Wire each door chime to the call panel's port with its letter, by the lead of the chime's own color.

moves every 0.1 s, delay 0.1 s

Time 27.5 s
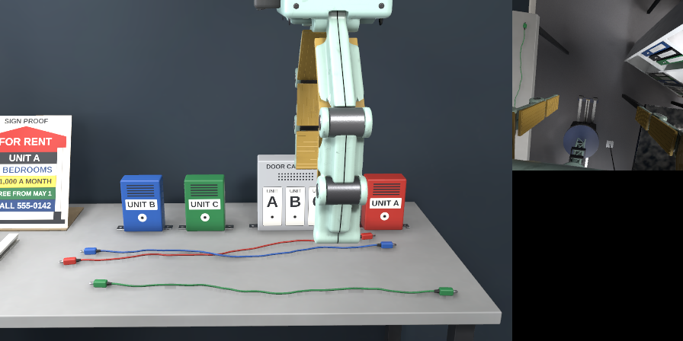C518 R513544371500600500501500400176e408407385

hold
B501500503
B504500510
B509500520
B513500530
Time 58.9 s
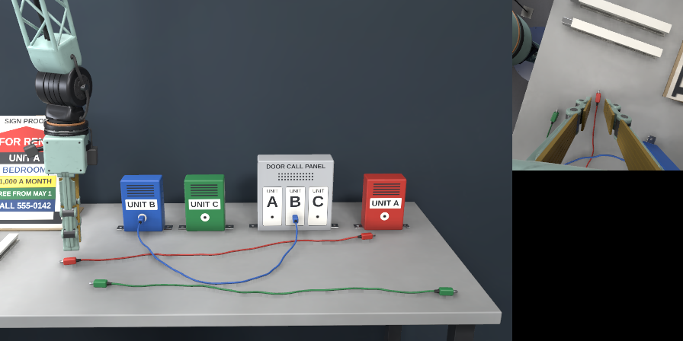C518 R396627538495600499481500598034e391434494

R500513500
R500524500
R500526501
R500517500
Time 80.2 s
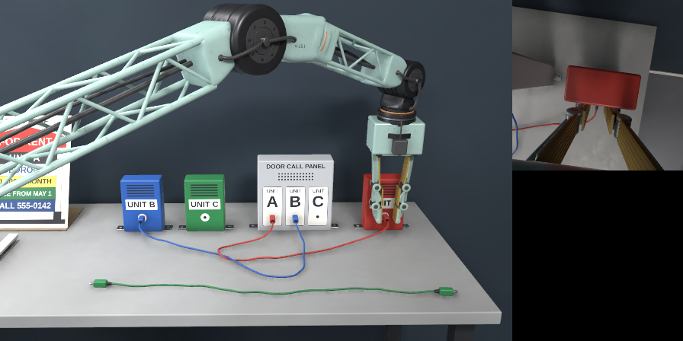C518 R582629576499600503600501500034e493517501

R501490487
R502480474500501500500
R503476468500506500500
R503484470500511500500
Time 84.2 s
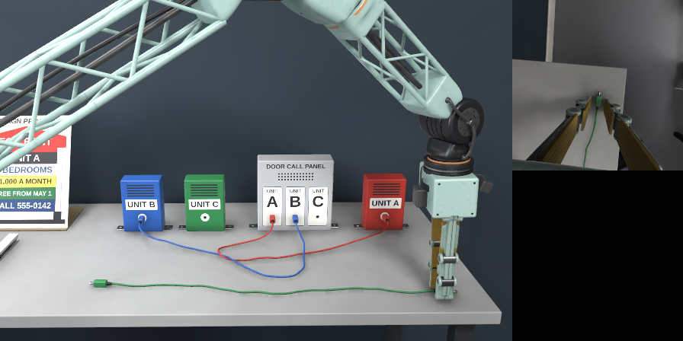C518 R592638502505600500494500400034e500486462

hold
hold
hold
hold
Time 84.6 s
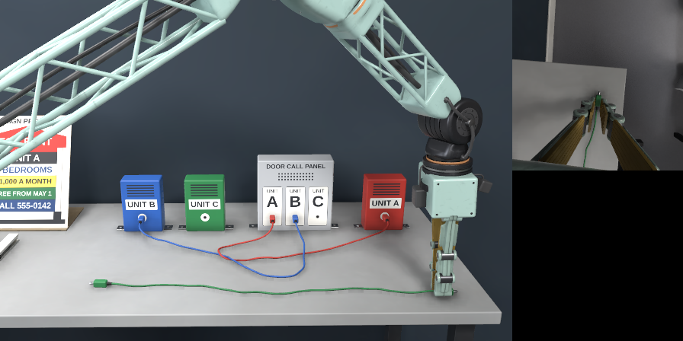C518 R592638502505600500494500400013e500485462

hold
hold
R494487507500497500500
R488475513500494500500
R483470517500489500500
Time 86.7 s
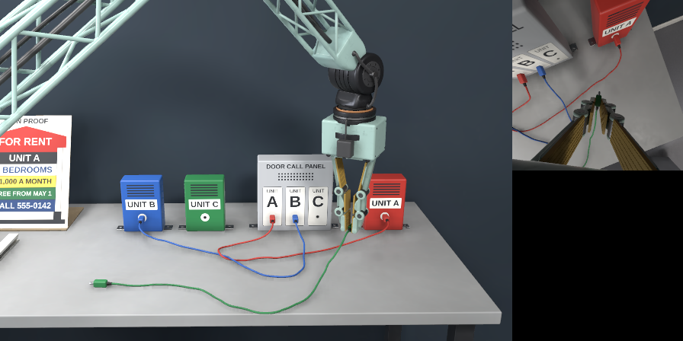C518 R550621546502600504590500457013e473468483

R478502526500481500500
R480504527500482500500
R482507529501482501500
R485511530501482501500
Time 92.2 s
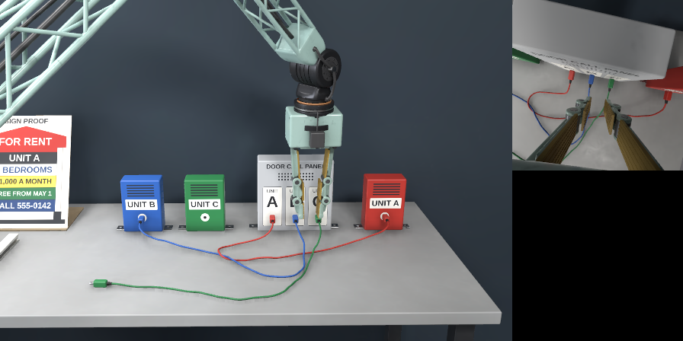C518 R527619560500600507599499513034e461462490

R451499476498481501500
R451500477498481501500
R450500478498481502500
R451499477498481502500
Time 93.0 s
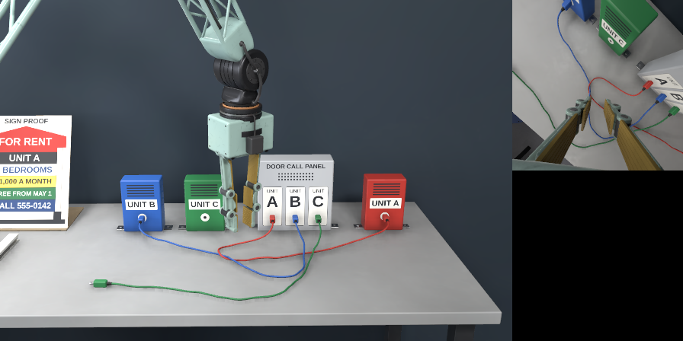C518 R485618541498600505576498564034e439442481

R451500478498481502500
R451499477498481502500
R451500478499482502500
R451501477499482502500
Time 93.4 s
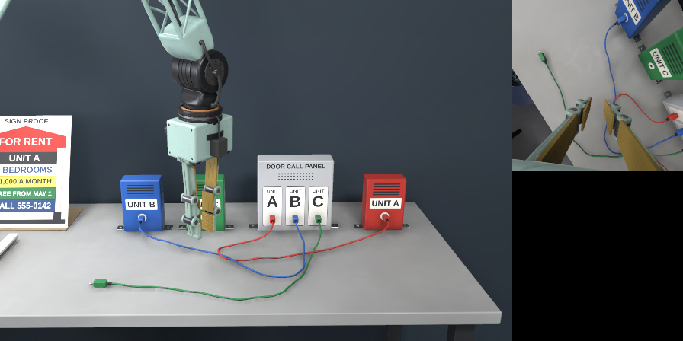C518 R464619531497600504556498583034e428435477

R451502477499481502500
R451503477498481502500
R451506478498481502500
R452509479499481502500
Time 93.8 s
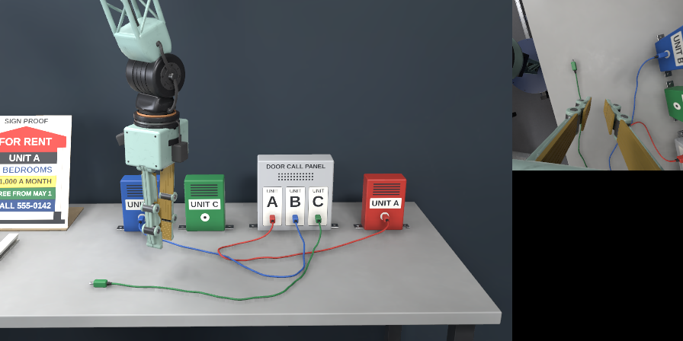C518 R443620522497600502530499595034e417430475

R453513479499482502500
R455514479499483502500
R463514483499488502500
R473511487499494502500
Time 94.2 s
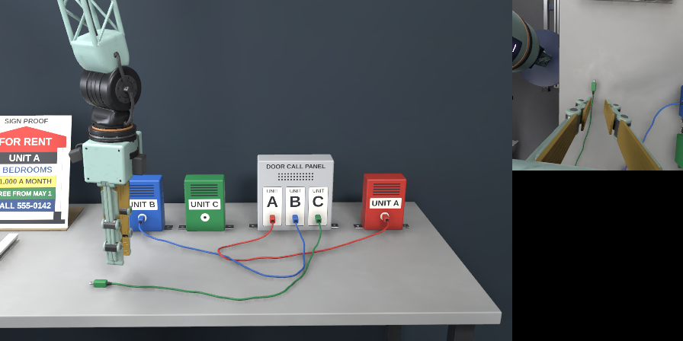C518 R424626513497600501507499600034e410429479

R485506493
R495502498
hold
hold
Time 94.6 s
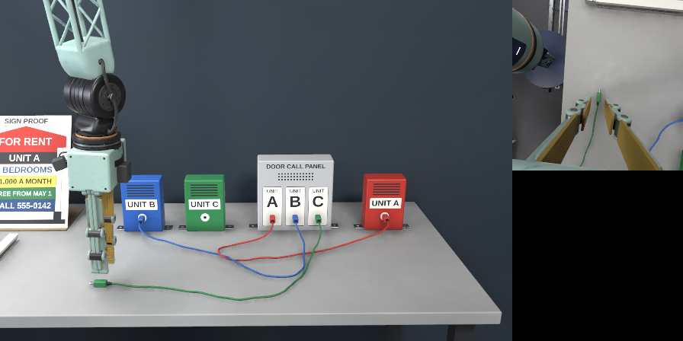C518 R420627512495600500505500600034e409430480

hold
hold
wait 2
R500500501
hold
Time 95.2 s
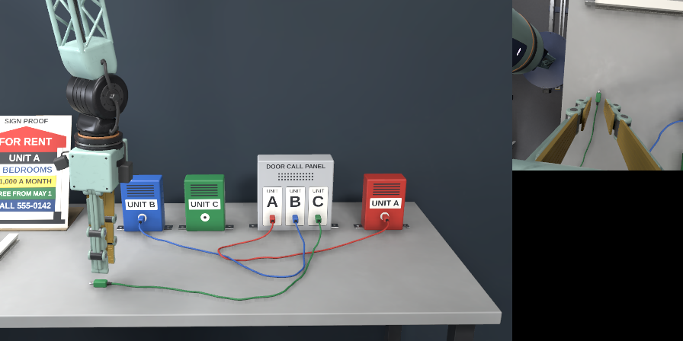C518 R420627512495600500505500600034e409430480

hold
hold
R499513500
R499525500
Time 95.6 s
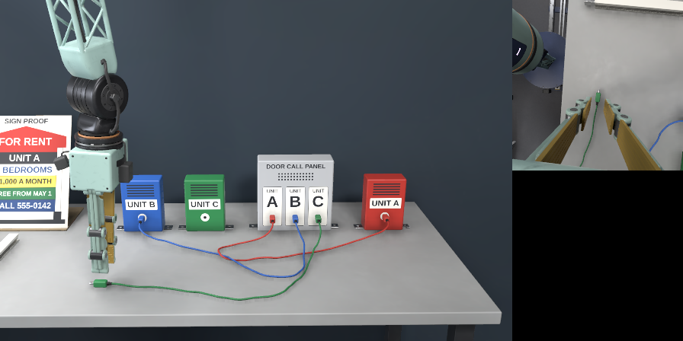C518 R420629512495600500505500600034e410431482

R500526501
R500517500
R501509500
hold
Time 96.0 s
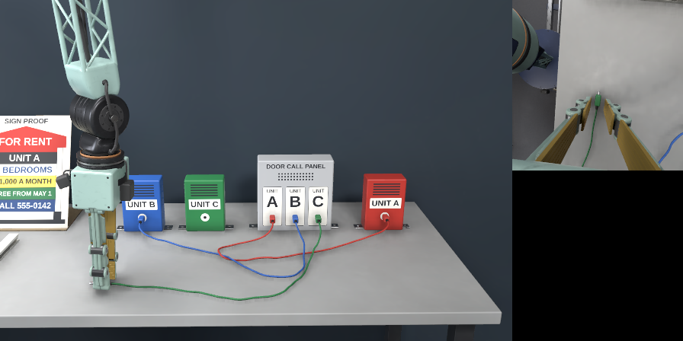C518 R420638512495600500505500600034e414438490

R500499500
R500500501500500500466
R500500500
hold
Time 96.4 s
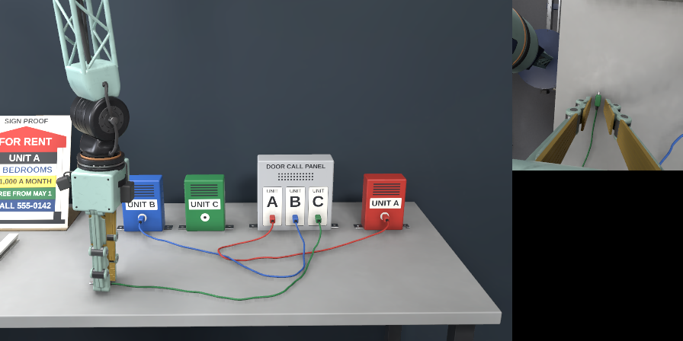C518 R420638512495600500505500600029e414438490

hold
hold
hold
hold
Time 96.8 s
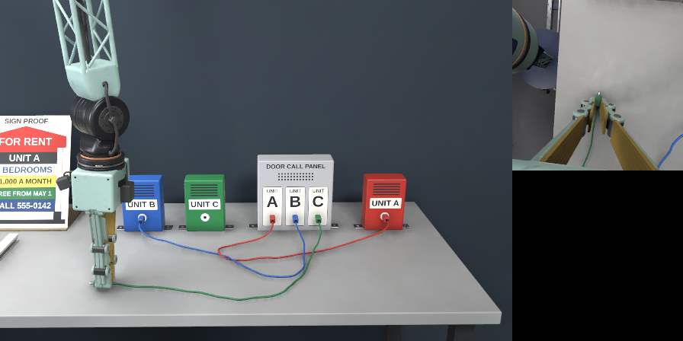C518 R420638512495600500505500600013e414437490

hold
R505488507500502500500
R512476513500506500500
R516473515500512500500
R518478517500517500500
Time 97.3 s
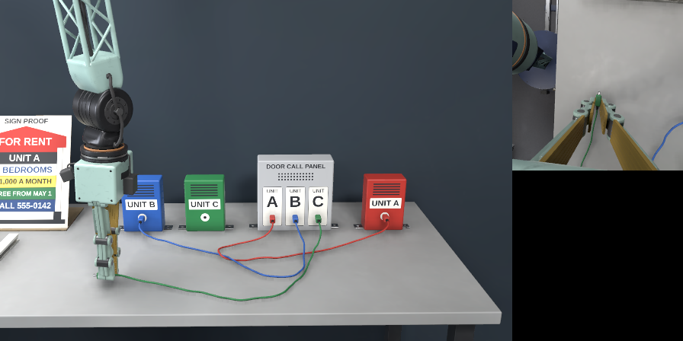C518 R423631515495600501512500599013e413433484

R519482518500519500500
R520486521500519500500
R521491523500520499500
R522494523501520499500
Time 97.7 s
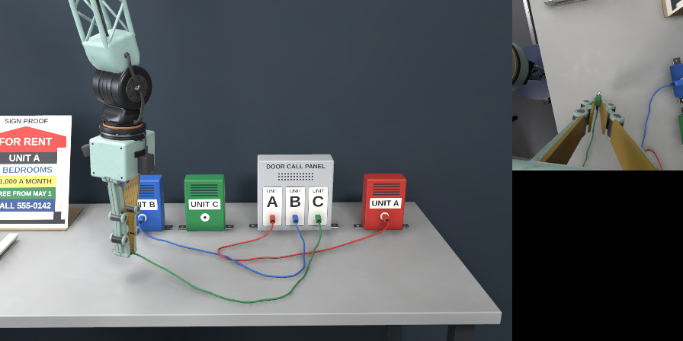C518 R432623524494600501539501592013e414432480

R523496523501519499500
R522497523501519499500
R522499523501519499500
R523499522501519499500
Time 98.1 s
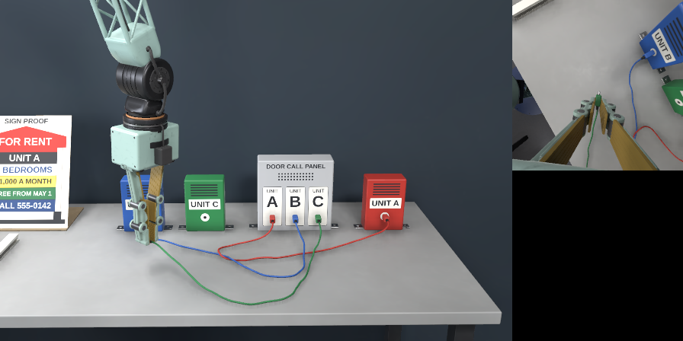C518 R442622534495600503565501576013e418434483

R523500523501519499500
R523499524501519499500
R522499524501519499500
R522500523501519499500
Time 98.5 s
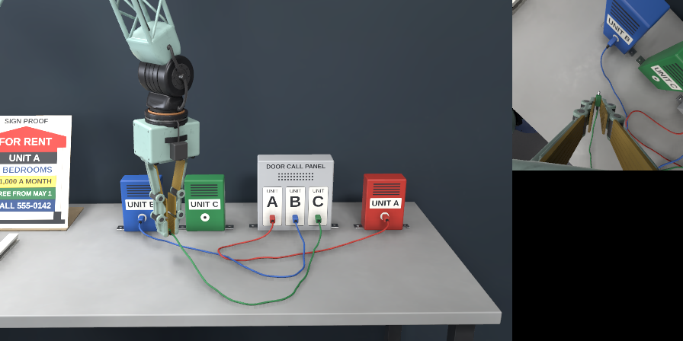C518 R452621544496600504584501554013e423438487

R521501524501519499500
R520502525501518499500
R518505526500518499500
R516507527501519499500
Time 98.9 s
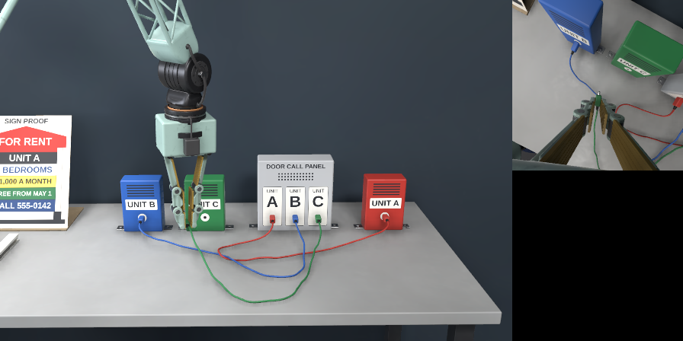C518 R461622554497600504596502528013e427443492

R513510528501519499500
R510512528501517498500
R505514526501511498500
R501513522
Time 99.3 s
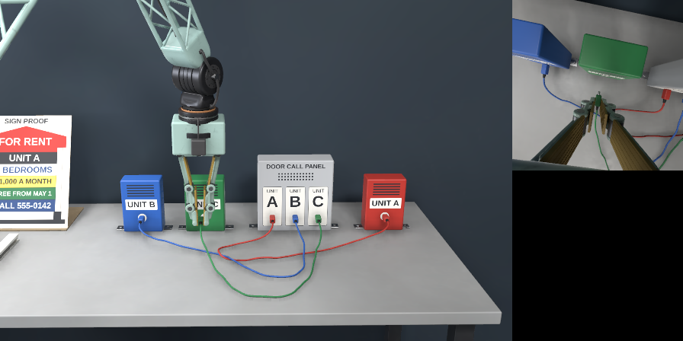C518 R467627566499600504600501502013e430451500

R500508513
hold
hold
hold
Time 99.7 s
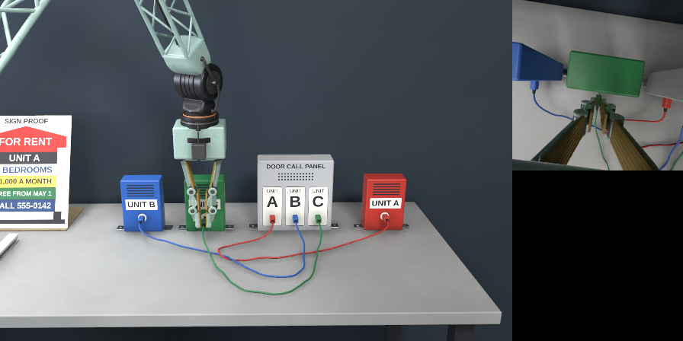C518 R467629571500600505600500501013e430453503

R499500499500500501500
hold
hold
hold
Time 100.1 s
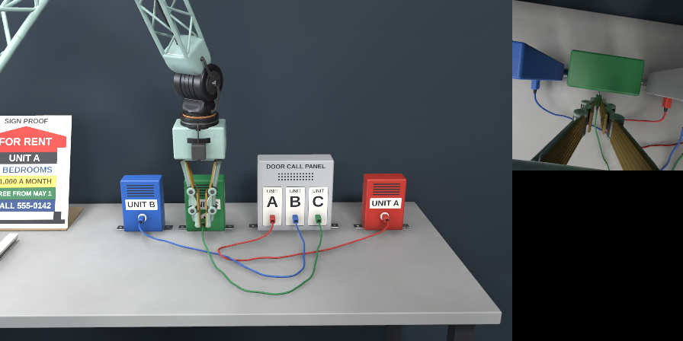C518 R466629571500600505600500501013e430453502

R501500502
R501500504
R500500505
R500500505
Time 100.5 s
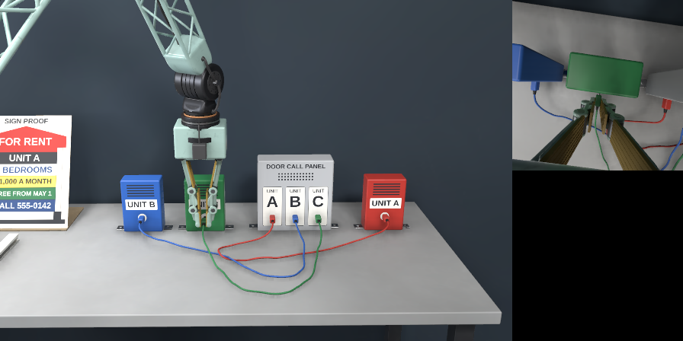C518 R467629572499600505600501501013e430453503

R500500506
R500500506
R500500505
R500500505
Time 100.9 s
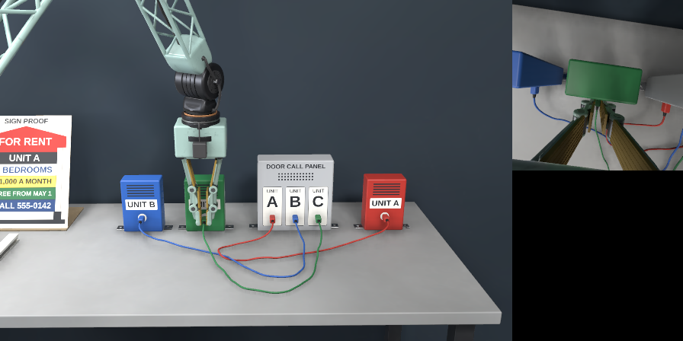C518 R467629574499600505600501501013e430454504

R500500506
R500500507
R500500508
R500500507
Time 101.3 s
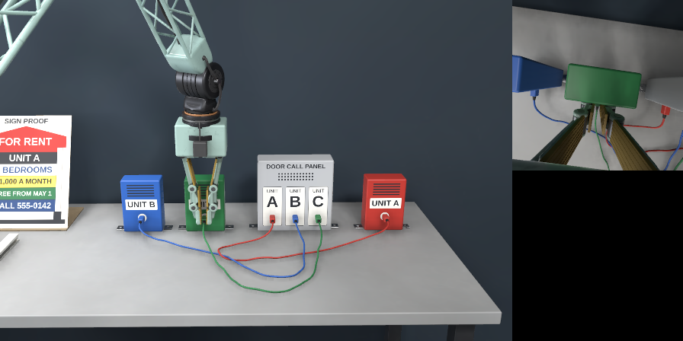C518 R467629576499600504600501500013e430455505

R500500507
R500500508
R500501509
R500501511
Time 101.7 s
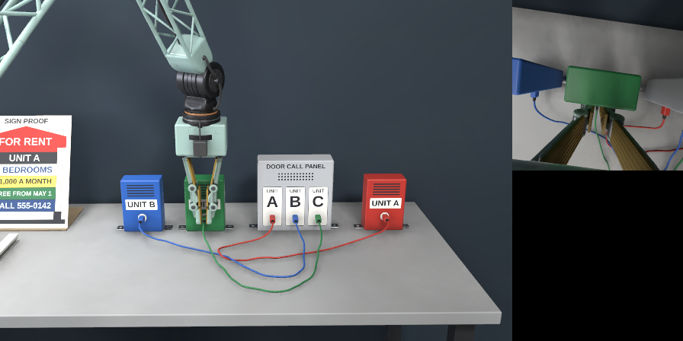C518 R467629576499600504600501500013e430455506

R500501512
R500501501501500500500
hold
R500500500502500500500
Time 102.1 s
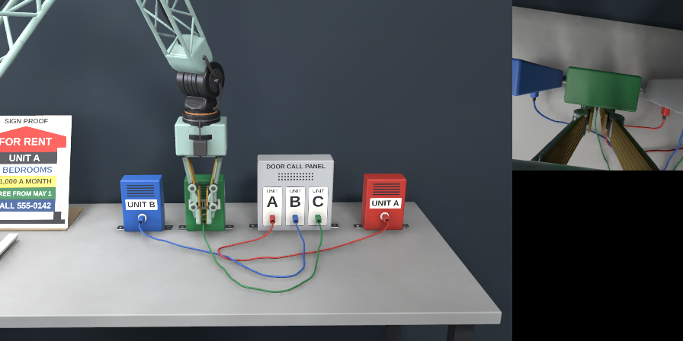C518 R467629576499600504600501500013e430455505

hold
hold
hold
R500500500501500499500
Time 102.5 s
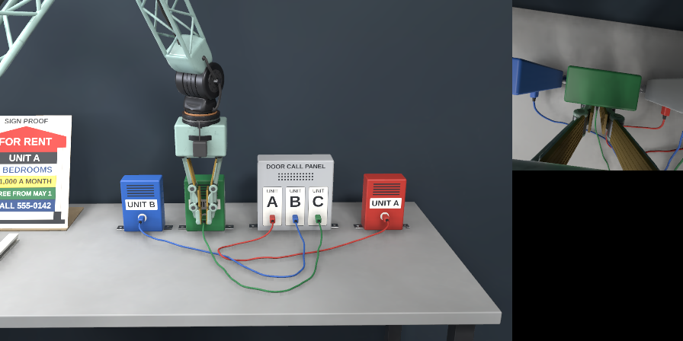C518 R467629576499600504600501500013e430455505

R500500499
hold
R500499499500500501500
hold
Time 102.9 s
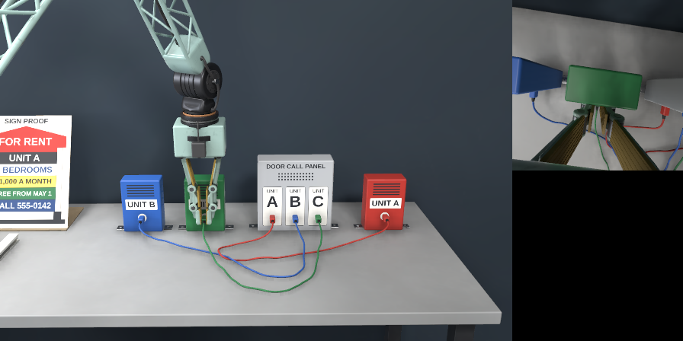C518 R467629576499600506600501500013e429455505

hold
R500500500500500500500
hold
hold
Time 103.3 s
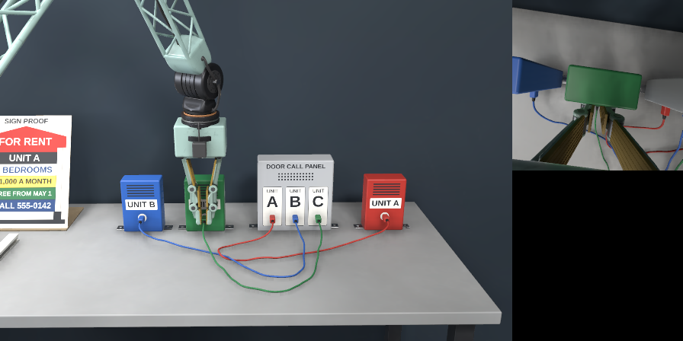C518 R467629576499600506600501501013e430455505

hold
R500500500500500499521
R500500500500500500500
hold
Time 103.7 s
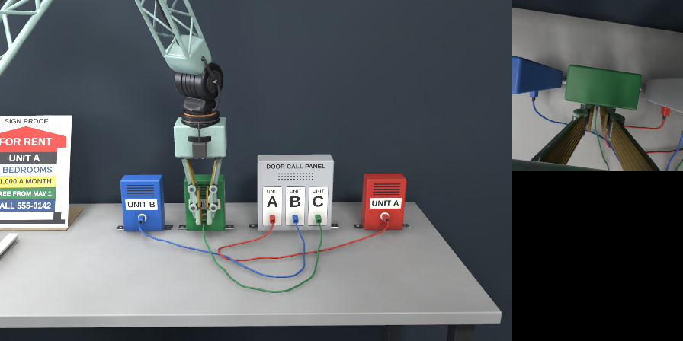C518 R467629576500600506600500500026e430455505

hold
R500499499
R500491492
R501481481
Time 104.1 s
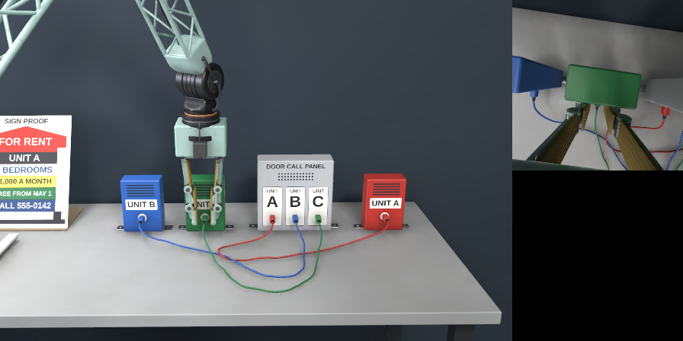C518 R467628574499600506600500501034e429453503

R501471472
R501466469499500500540
R500464467499500500540
R500464466499500500540
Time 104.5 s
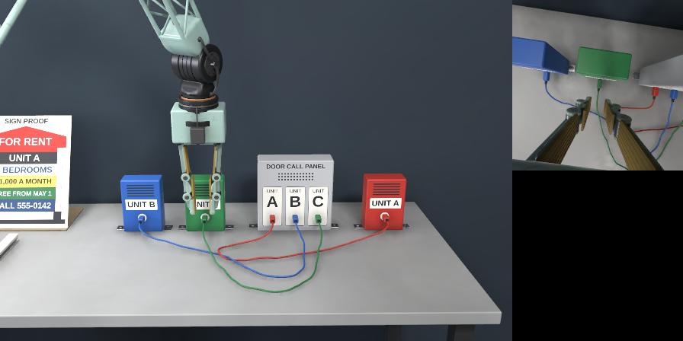C518 R467614562500600507600500500036e426441490

R501465467498500500540
R501466469498500501540
R501472474498500501540
R501479480498500501540
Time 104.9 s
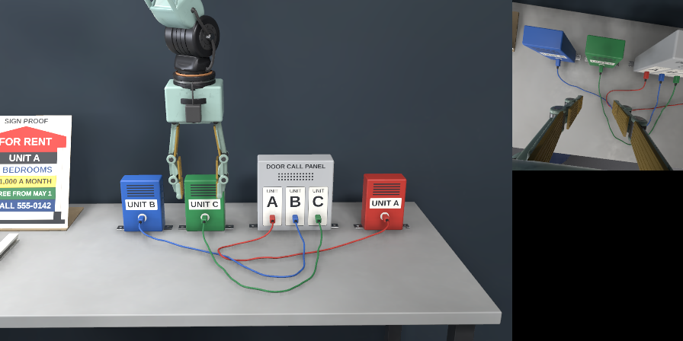C518 R467599547500600507600500500098e421430475

R500489489498500501540
R500496496498500500540
R500500500499500500540
R500501501499500500540
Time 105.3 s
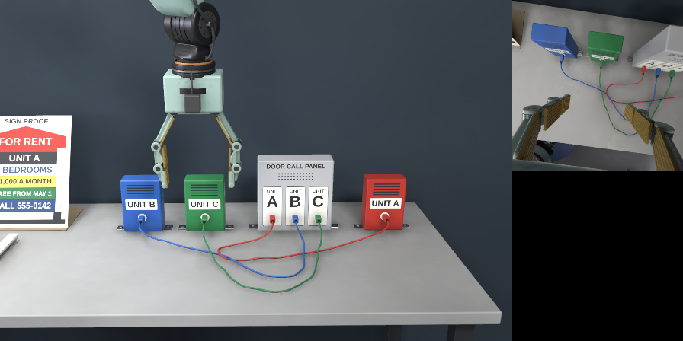C518 R467597545500600506600500500149e420429472

R500500500499500500528
hold
R500500500
hold
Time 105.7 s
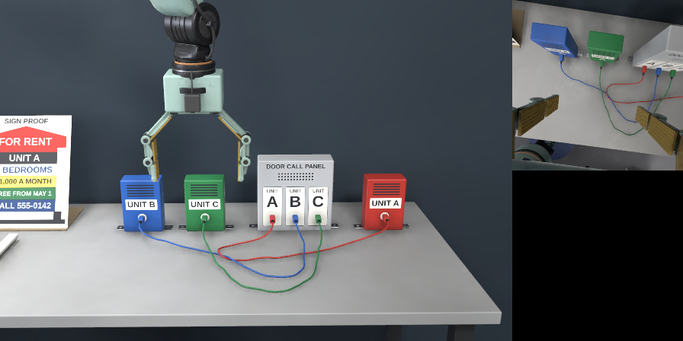C518 R467597545500600505600500500176e420429472

hold
hold
hold
hold
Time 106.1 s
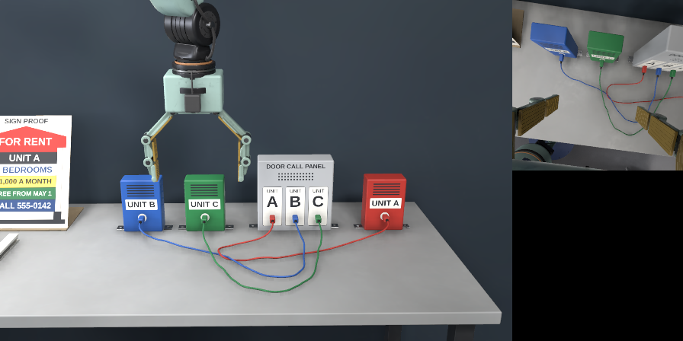C518 R467597545500600505600500500176e420429472

hold
hold
hold
hold
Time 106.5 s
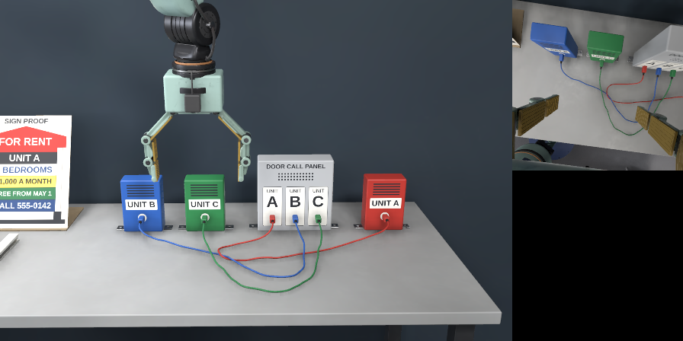C518 R467597545500600505600500500176e420429472

done
